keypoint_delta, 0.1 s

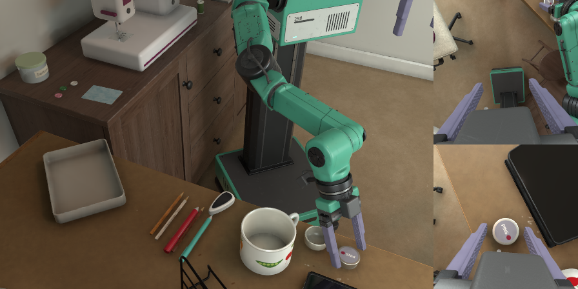R 273 749 519, 27 88 -38, -82 0 -57, 64. L 402 388 801, 0 100 0, -94 0 -34, 80. Camera 774, 0 66 75, 100 0 0

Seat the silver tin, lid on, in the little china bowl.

R500500500467500477533500523 L500500500500500500500500500
